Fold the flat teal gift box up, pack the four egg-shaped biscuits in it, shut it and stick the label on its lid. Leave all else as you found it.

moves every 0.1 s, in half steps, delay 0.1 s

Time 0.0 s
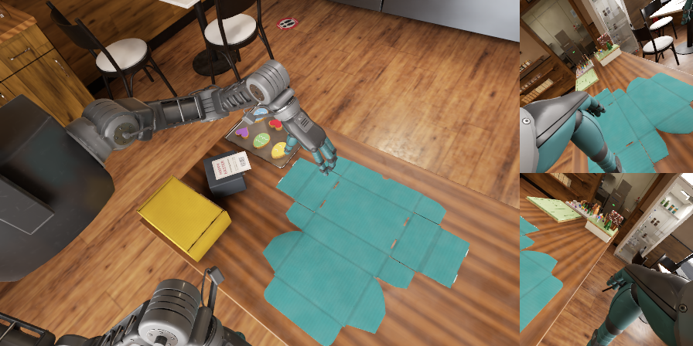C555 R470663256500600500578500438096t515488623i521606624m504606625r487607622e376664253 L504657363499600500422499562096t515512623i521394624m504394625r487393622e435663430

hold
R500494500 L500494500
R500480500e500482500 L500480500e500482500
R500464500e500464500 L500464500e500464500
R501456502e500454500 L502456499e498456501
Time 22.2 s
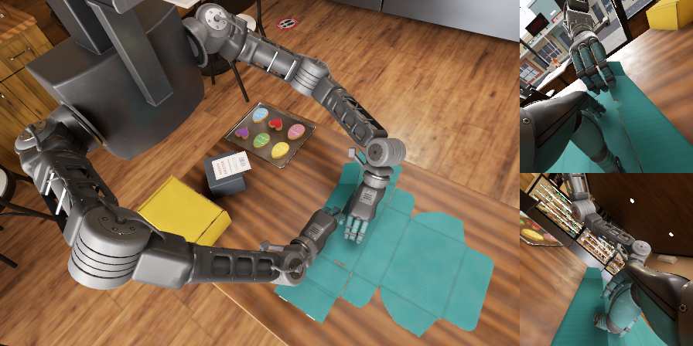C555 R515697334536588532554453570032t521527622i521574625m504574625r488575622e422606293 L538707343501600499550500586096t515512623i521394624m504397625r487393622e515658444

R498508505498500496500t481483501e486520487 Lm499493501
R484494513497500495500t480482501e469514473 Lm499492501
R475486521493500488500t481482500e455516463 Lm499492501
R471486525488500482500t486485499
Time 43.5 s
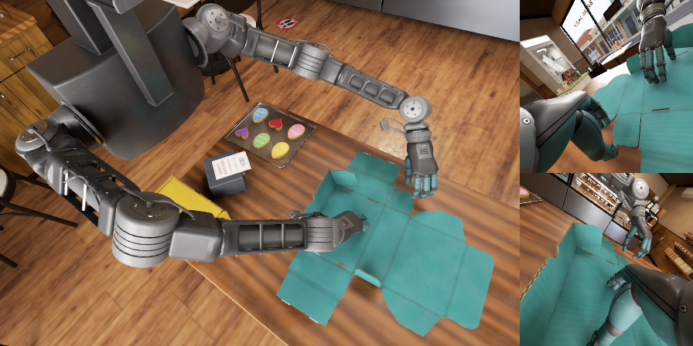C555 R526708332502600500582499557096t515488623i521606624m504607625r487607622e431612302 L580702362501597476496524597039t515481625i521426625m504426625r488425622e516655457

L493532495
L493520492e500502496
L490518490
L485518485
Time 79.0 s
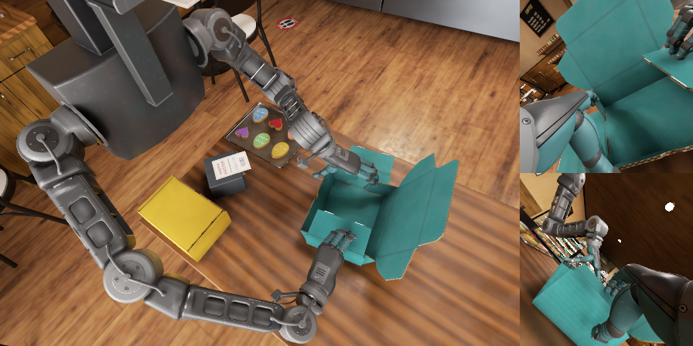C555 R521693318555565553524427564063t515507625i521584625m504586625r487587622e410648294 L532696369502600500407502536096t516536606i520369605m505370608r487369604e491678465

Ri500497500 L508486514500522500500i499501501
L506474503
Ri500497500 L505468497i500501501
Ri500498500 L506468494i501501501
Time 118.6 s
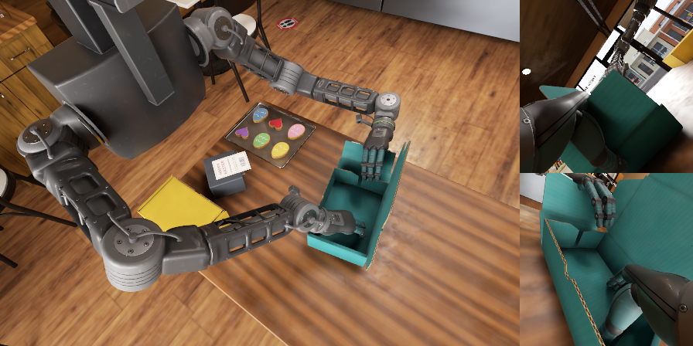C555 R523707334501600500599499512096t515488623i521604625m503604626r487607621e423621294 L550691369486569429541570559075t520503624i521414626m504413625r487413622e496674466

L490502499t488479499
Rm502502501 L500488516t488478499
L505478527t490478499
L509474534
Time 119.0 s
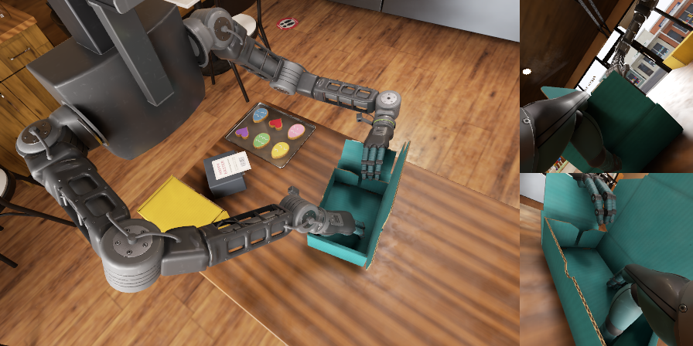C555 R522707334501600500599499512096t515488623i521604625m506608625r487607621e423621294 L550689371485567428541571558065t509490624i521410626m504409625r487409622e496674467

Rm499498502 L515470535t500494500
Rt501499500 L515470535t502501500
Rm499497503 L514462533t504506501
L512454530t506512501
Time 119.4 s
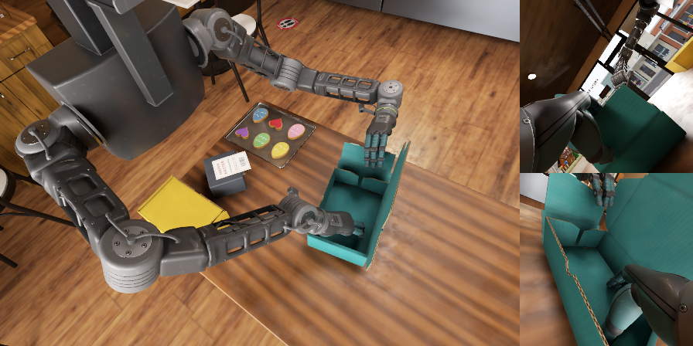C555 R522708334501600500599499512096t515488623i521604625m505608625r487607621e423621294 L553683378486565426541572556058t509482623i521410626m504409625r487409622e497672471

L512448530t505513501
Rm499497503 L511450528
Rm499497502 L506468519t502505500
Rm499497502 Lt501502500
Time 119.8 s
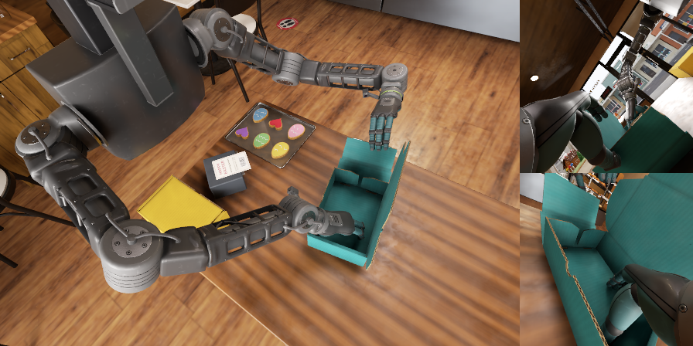C555 R522707334501600500599499512096t515488623i521604625m504607625r487607621e423621294 L556672384486565426541572556071t514496625i521410626m504409625r487409622e499669474

hold
hold
L499510523507498512500t500497500i500501500m500501500r500504500e500492521
Rm499496502e514502513 L500518546512494523500t501484500i500508500m500505500
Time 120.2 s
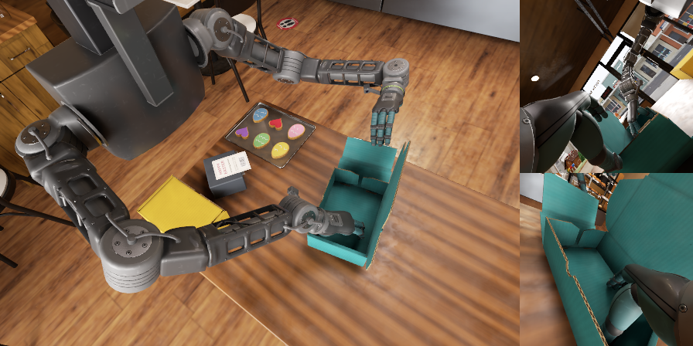C555 R522707334501600500599499512096t515488623i521604625m504607625r487607621e423621294 L556672384485565426540572556073t515497624i521410626m504409625r487409622e499668475

L502524558515492528500t500494500i500503500m500502500
L502530554514492526500t501481499i500511500m500508500
L504554541509496516500t500506500i500499500m500501500
L505576527
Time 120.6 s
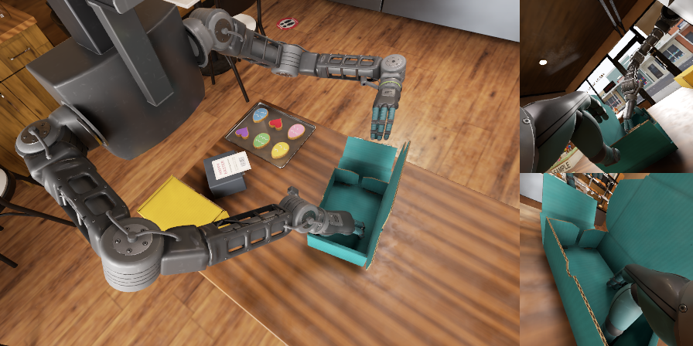C555 R522708334501600500599499512096t515488623i521604625m504607625r487607621e423620294 L557677395477569432524572565050t516482625i521418626m504415625r487413622e497667481

Rm500496503 L500570496498502501500t499511500
L490548469498506501500
L487536455496508502500
L483532452496506502500
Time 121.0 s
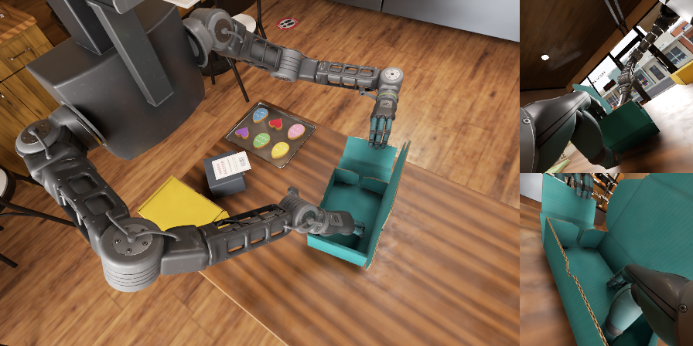C555 R522707334501600500599499512096t515488623i521604625m504607625r487607621e423620294 L556690393474568432525573563064t515493625i521414626m504414625r487413622e498670474

L479524445495504498500
L475512438493502495500
L475504438492500490500e493514479
L477502446493500488500
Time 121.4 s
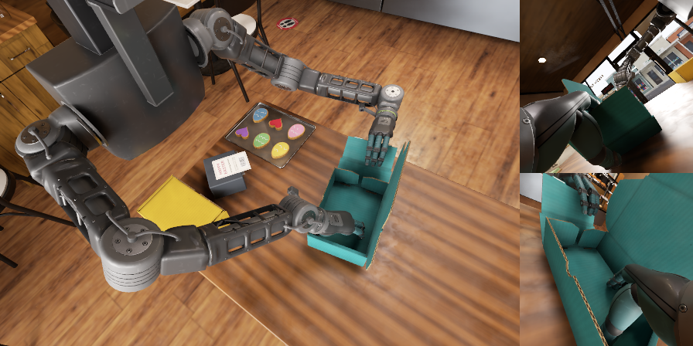C555 R522707334501600500599499512096t515488623i521604625m504607625r487607621e423620294 L552694380473565429527576559064t515493625i521414626m504414625r487413622e497673467

L479500454494500485500
L480498459493500483500
L479498461495498482500
L476502461497498481500t498491500
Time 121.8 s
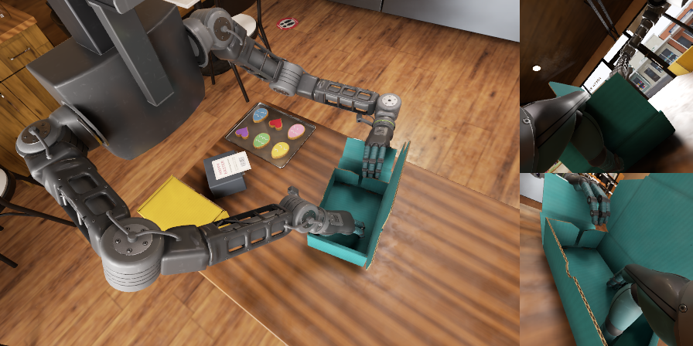C555 R522707334501600500599499512096t515488623i521604625m503605625r487607621e423620294 L550692372481565427536574557073t517502624i521414626m504414625r487413622e495675465

Rm501498502 L476508470496500489500t496487500
Lt493484500
Rm502500502 Lt492482500
Rm502501502 L482520485t491480500
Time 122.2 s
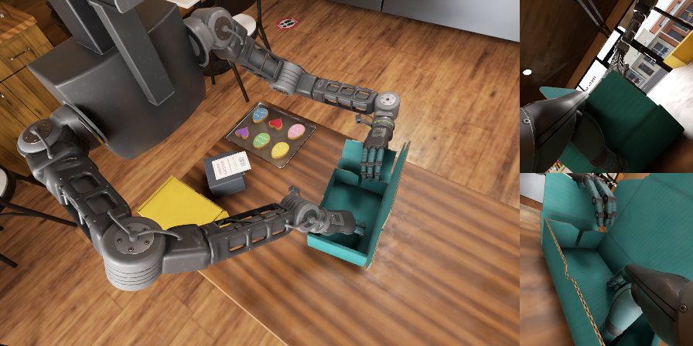C555 R523707334501600500599499512096t515487623i521604625m503604626r487607621e423620294 L549691369485568428541570558074t521503624i521414626m504414625r487413622e495675466

L483518486t490483500i500495500m500496500r500496500
Rm502501502 L491506500t489482500
Rm501502502 L498494517t489481500
Rm501501502 L506482528t492483499
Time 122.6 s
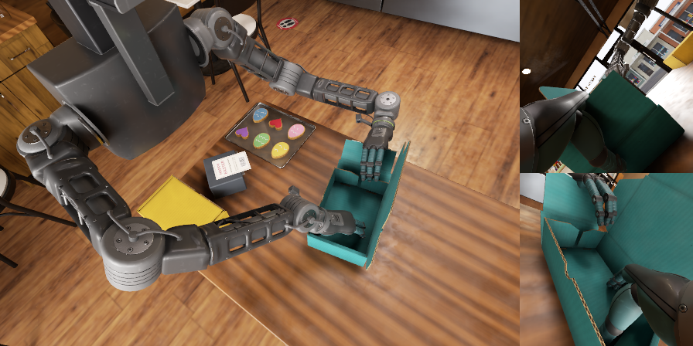C555 R522707334501600500599499512096t515487623i521604625m505606625r487607621e423620294 L549690370485568428541570558072t514497624i521410626m504410625r487409622e496675466

Rm500500502 L510472535
L516470537t500495500
Rm499498502 L515472535t502501501
Rm499498502 L513462532t503504501
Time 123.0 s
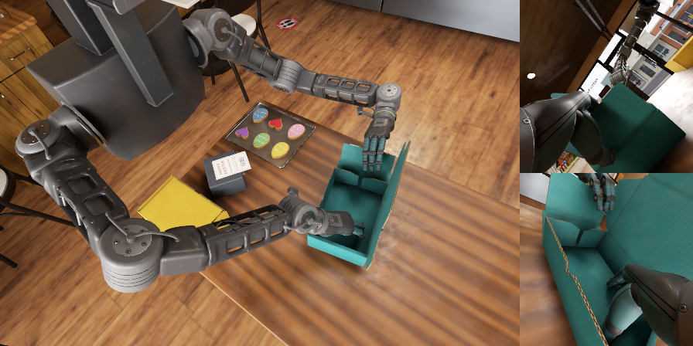C555 R522707334501600500599499512096t515488623i521604625m505608625r487607621e423620294 L552684376485566426541572556060t509485624i521409626m504410625r487409622e496673470

L512454530t505509501
L512448530t504510500e512480523
Rm499497502 L511450528t503508500
L506468519
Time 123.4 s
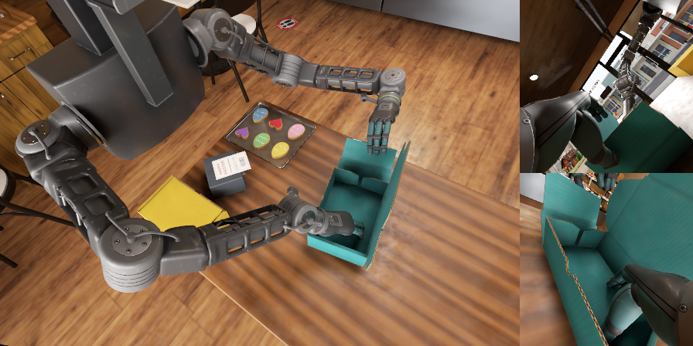C555 R522707334501600500599499512096t515488623i521604625m505607625r487607621e423620294 L555674382486565426541572556070t514494625i521409626m504410625r487409622e499669474

hold
L496500502500500500500
hold
hold
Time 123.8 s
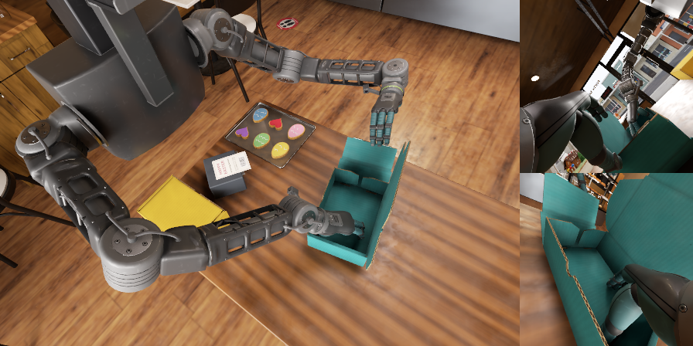C555 R522707334501600500599499512096t515488623i521604625m504607625r487607621e423620294 L556671384486565426541572556072t515497624i521409626m504410625r487409622e499669474

L502512529507496512500t500496500i500504500m500504500r500504500
Rm499497502 L507522555512494523500
L511528569515492528500t501500500i500499500m500501500
L510534563513494525500t501492500i500504500m500502500
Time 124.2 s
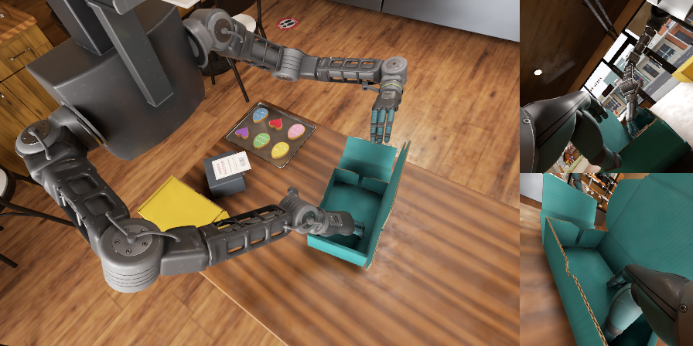C555 R522707334501600500599499512096t515488623i521604625m504607625r487607621e423620294 L557674391481568429532573561066t515494624i521412626m504413625r487412622e498667479

L510556547509496516500t501500500i500499500m500500501
Rm500496502 L508576527t500492500i500505500m500503500
L496568493499502503500t499502500i501500500m499500500
L485546460498506501500m500499500e504510470
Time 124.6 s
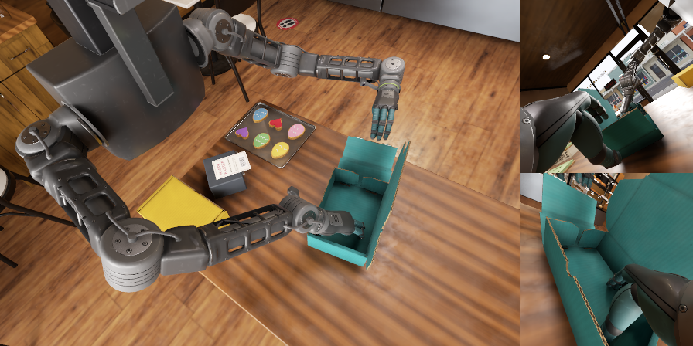C555 R522708334501600500599499512096t515488623i521604625m504607625r487607621e423620294 L559686399476569432523572565060t516489625i521414626m504414625r487413622e497669478

L480536443498508501500i500499500m500499500
Rm500496503 L480532443496508500500
L476522440495504498500
L474510437493502495500
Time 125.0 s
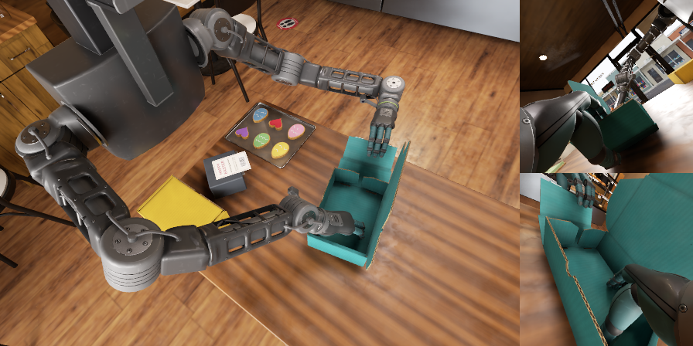C555 R522708334501600500599499512096t515488623i521604625m504607625r487607621e423620294 L555693388472567431526574562064t515492625i521414626m504414625r487413622e498671470

L474504439492500490500
L477502446493500488500
Rm499495503 L479500454492500486500
L480496459491500484500
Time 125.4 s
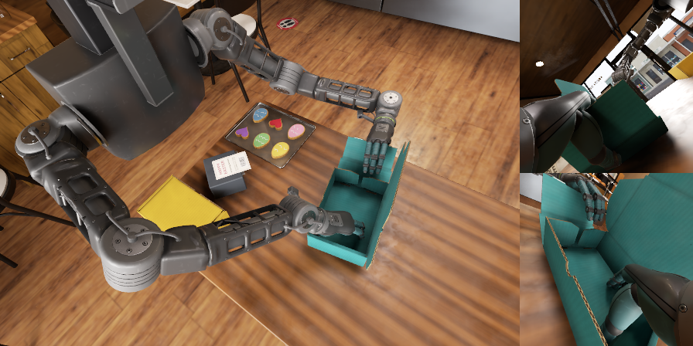C555 R522707334501600500599499512096t515488623i521604625m504607625r487607621e423620294 L551694375476565428531575558065t515494625i521414626m504414625r487413622e496675465

L479498461495498482500
L476502461497498481500t499491500e491508500
Rm501498502 L478508469t497487500
L480514479495500496500t494484500
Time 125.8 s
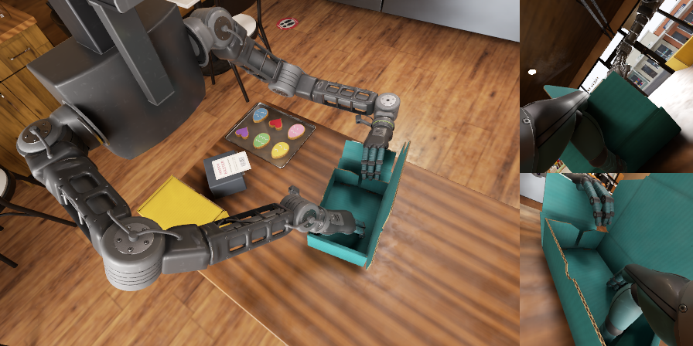C555 R523707335501600500599499512096t515488623i521604625m503604626r487607621e423620294 L549691370486567427540571558076t521504624i521414626m504414625r487413622e495675466

Rm502500502 Lt492481500
Rm502501502 Lt491479500
L484518488t490482500i500496500m500496500r500496500
Rm502501502 L491508500t490481500
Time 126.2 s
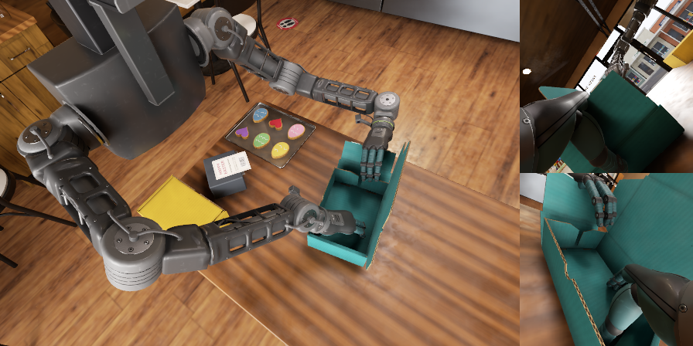C555 R523707334501600500599499512096t515488623i521604625m503604625r487607621e423620294 L549691369486569429541570559075t520503624i521413626m504413625r487413622e496675466

Rm502502502 L498494517t489479499
L505480527t490479499
Rm500500502 L509474534
L516470537t500493500
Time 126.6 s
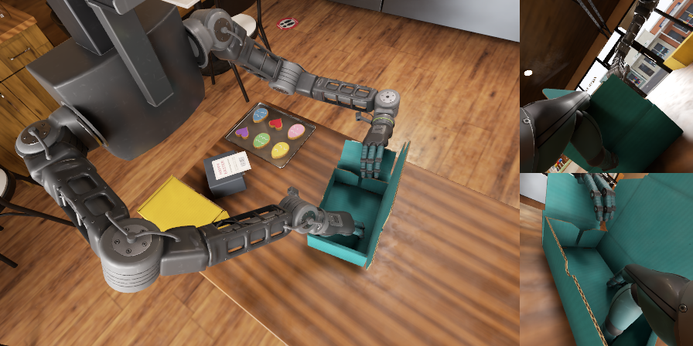C555 R522707334501600500599499512096t515488623i521604625m505608625r487607621e423620294 L550688372485566427541572557061t509486623i521410626m504410625r487409622e496674468

Rm499498502 L515470535t502500501
L514462533t503504501
Rm499498502 L512454530t504510501
Rm499497502 L512448530t504511500
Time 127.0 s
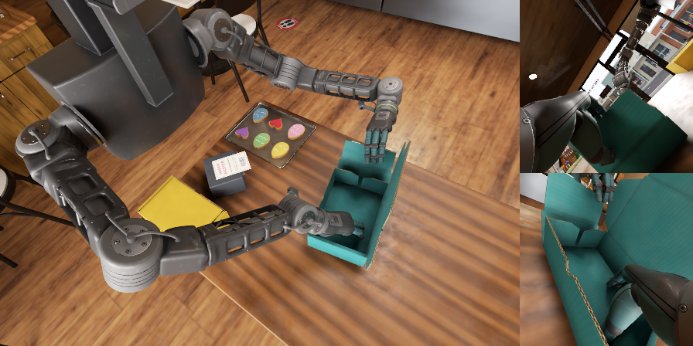C555 R522707334501600500599499512096t515488623i521604625m505608625r487607621e423620294 L553680379486565426541572556061t511486624i521410626m504410625r487409622e497671472

L511450528t503509500
L506466519t502505500
hold
hold
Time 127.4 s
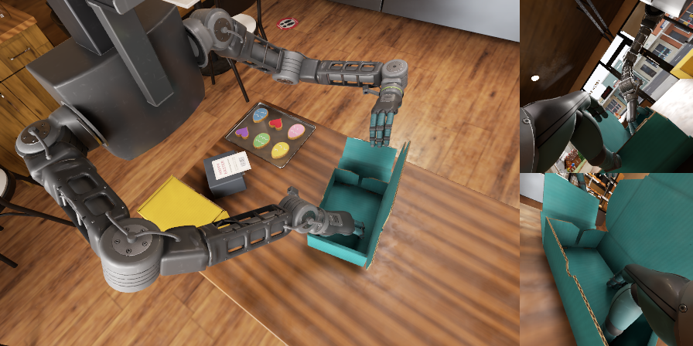C555 R522707334501600500599499512096t515488623i521604625m504607625r487607621e423620294 L556671384486565426541572556072t514496624i521410626m504410625r487409622e499669474

Rm499497502
L497502504t500496500i500502500m500504500r500503500
L502510524505498509500t501493500m500502500r500504500
L506518549512494521500t500498500i500501500m500502500r500502500
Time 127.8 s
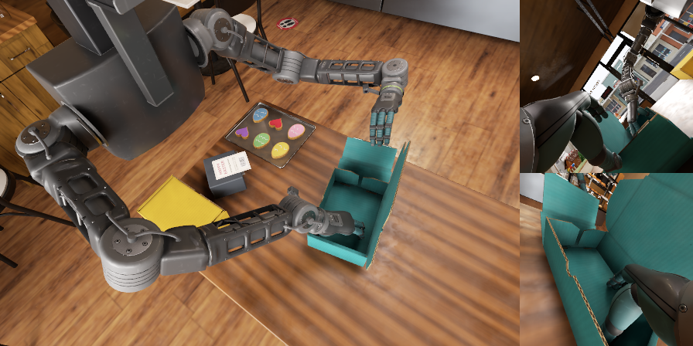C555 R522707334501600500599499512096t515488623i521604625m504607625r487607621e423620294 L556672385485566426539573557067t515493624i521411626m504412625r487411622e499669475

L509526566515494528500t500491500i500505500m500503500r500501500e496484539
L509532566514494526500t500501500i500501500m500501500r500501500e497482536
Rm499496502 L510552552510496518500i500501500
L508574532
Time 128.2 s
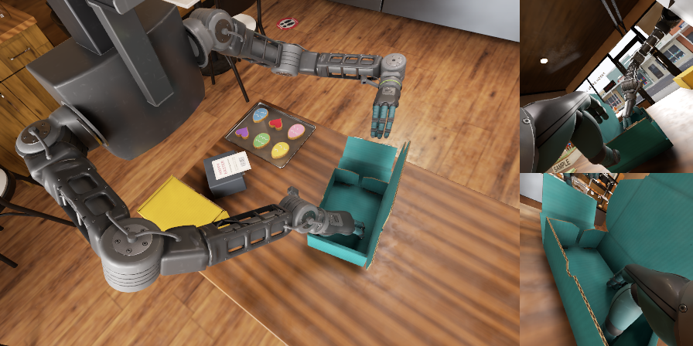C555 R522707334501600500599499512096t515488623i521604625m504607625r487607621e423620294 L558679398476569432524572565063t515491624i521413626m504414625r487413622e498666481

Rm500496502 L499572498501502502500
L488550466498504501500
L482536446496506502500
L477534442496508502500
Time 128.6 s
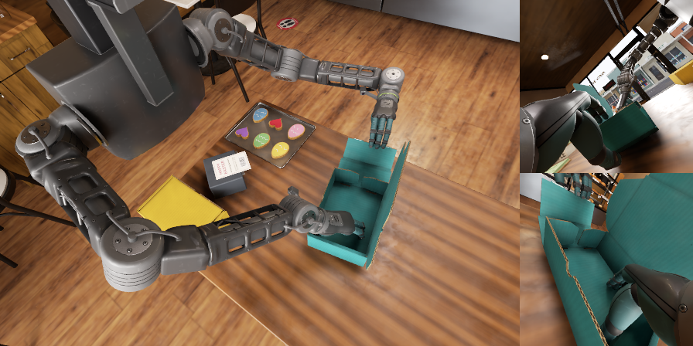C555 R522708334501600500599499512096t515488623i521604625m504607625r487607621e423620294 L557691393473568431524574563065t515493624i521413626m504413625r487413622e498670474

Rm500496503 L476524440495506498500
L475512438493502495500
L475506438492500490500
L476502444493500488500e491512484
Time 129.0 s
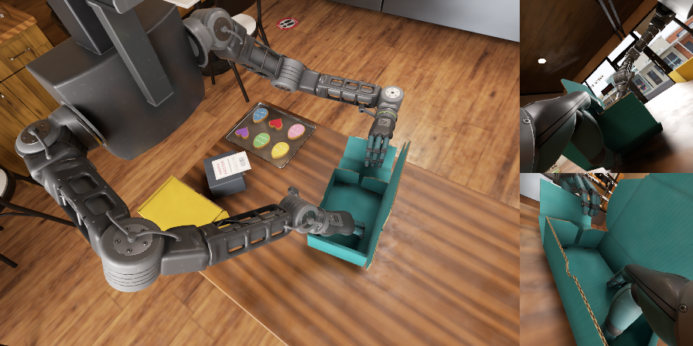C555 R522708334501600500599499512096t515488623i521604625m504607625r487607621e423620294 L552694380474565429528576559065t515493624i521413626m504413625r487413622e497674467

Rm500495503 L479498452492498486500
L480498459492498486500
L479498461495500482500
L476502461497500481500t499492500
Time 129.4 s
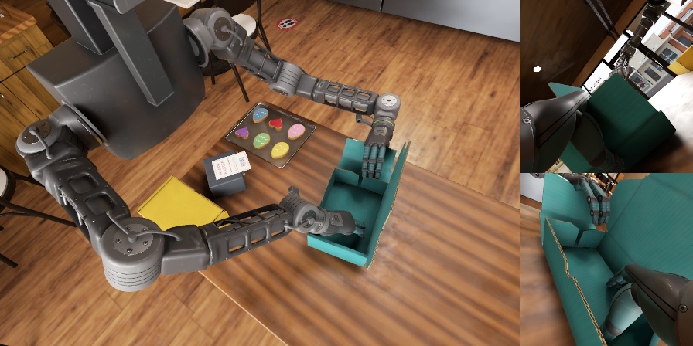C555 R522707334501600500599499512096t515488623i521604625m503605625r487607621e423620294 L550692372482565427537574557074t518502624i521413626m504413625r487413622e495675465

L477506467497500486500t496488500
Lt493485500
Rm501500502 L481518483t491483500
L482518485t490481500
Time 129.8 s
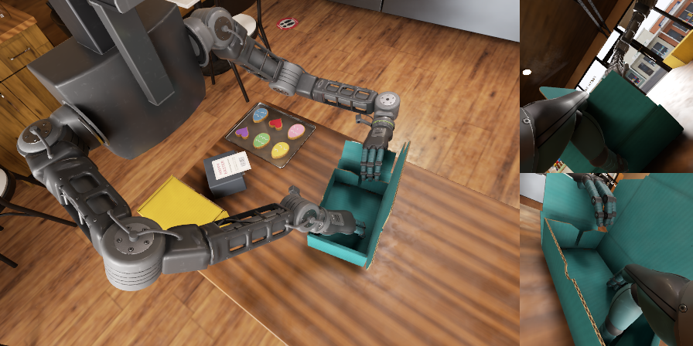C555 R523707334501600500599499512096t515488623i521604625m503604626r487607621e423620294 L549691369486568428541570559075t521503624i521413626m504413625r487413622e495675466

Lt489479500
Rm502501502 L487510493t489482500i500496500m500496500r500496500
Rm502501502 L497498511t488481500
Rm502501502 L504486523t489481499
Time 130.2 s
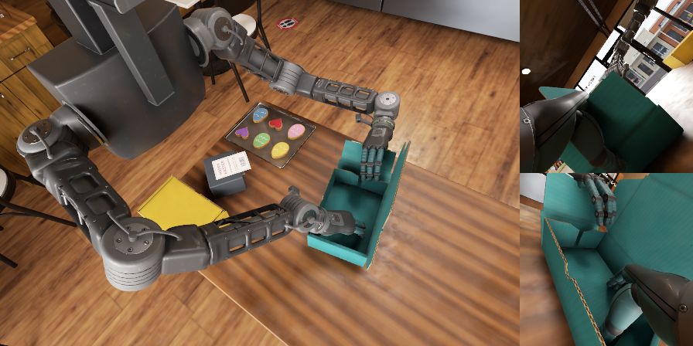C555 R522707334501600500599499512096t515488623i521604625m505606625r487607621e423620294 L549690370485568428541570558072t513497624i521410626m504410625r487410622e496675466

L508478532t494485499
Rm500498502 L513470536t499491500
L514470538t502498500
Rm499498502 L515466535t503503501
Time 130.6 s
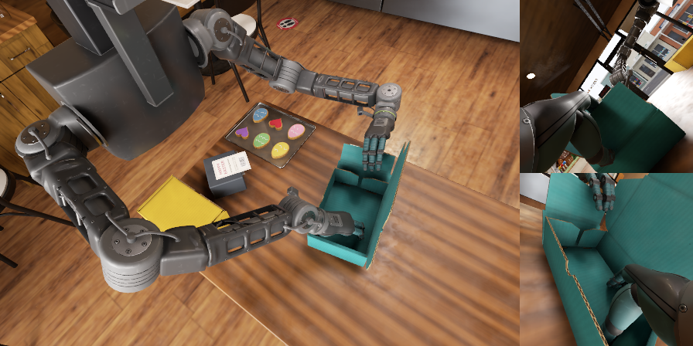C555 R522707334501600500599499512096t515488623i521604625m505608625r487607621e423620294 L552684376486566426541572556059t508484624i521410626m504409625r487409622e496673469

Rm499497502 L513458532t505508501
L511450528t505511501
L511448528t504509500e512480523
L508460523t502506500
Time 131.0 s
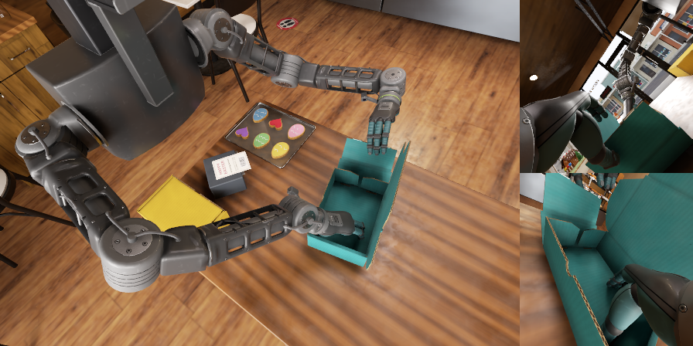C555 R522707334501600500599499512096t515488623i521604625m504607625r487607621e423620294 L555674382486565426541572556070t514494625i521409626m504409625r487409622e498670473

Rm499497503 L503480514
hold
Rm499497503
hold
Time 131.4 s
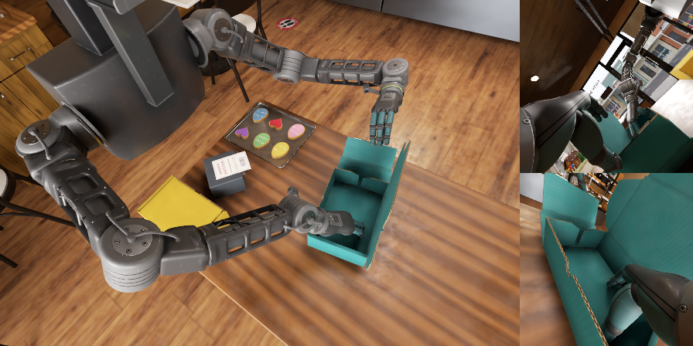C555 R522707334501600500599499512096t515488623i521604625m504607625r487607621e423620294 L556671384486565426541572556073t515497625i521409626m504409625r487409622e499669474

hold
L498510517507496512500t500496500i500504500m500504500r500504500
Rm500496502 L496518534512494523500
L496524543515492528500t500499500i500499500m500500501
L500532541514492526500t501492500i500504500m500503500
